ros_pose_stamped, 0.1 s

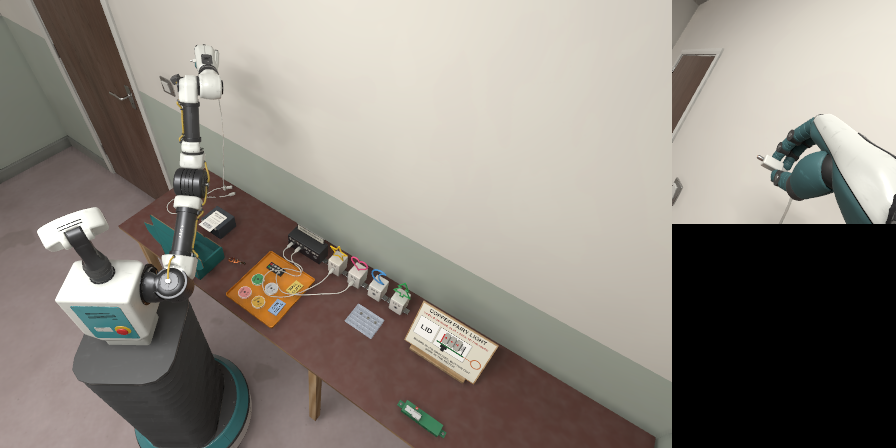R 699 -192 868, 75 33 -57, 60 2 80, 6, tips 15 36 125, 24 58 126, 6 55 125, -10 43 56, -22 42 51. Base. Camera -681 -630 1617, 65 -3 -76, 0 -100 4
pose: {position: {x: 0.6993, y: -0.1917, z: 0.8677}, orientation: {x: 0.566, y: 0.683, z: 0.412, w: 0.207}}
gripper: {position: 0.0055}
thumb: {thumb_x: 0.0151, thumb_y: 0.0361, thumb_z: 0.1247}
index: {index_x: 0.0236, index_y: 0.0579, index_z: 0.1256}
middle: {middle_x: 0.0057, middle_y: 0.0554, middle_z: 0.1247}
ring: {ring_x: -0.0100, ring_y: 0.0431, ring_z: 0.0557}
little: {little_x: -0.0219, little_y: 0.0416, little_z: 0.0509}
base: {forward: 0.0000, left: 0.0000, turn_left: 0.000}

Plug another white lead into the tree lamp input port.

pose: {position: {x: 0.7007, y: -0.1929, z: 0.8669}, orientation: {x: 0.566, y: 0.683, z: 0.412, w: 0.207}}
gripper: {position: 0.0000}
thumb: {thumb_x: 0.0185, thumb_y: 0.0637, thumb_z: 0.1125}
index: {index_x: 0.0210, index_y: 0.0441, index_z: 0.1200}
middle: {middle_x: 0.0052, middle_y: 0.0445, middle_z: 0.1191}
ring: {ring_x: -0.0101, ring_y: 0.0434, ring_z: 0.0556}
little: {little_x: -0.0212, little_y: 0.0408, little_z: 0.0516}
base: {forward: -0.0193, left: -0.0308, turn_left: 0.031}
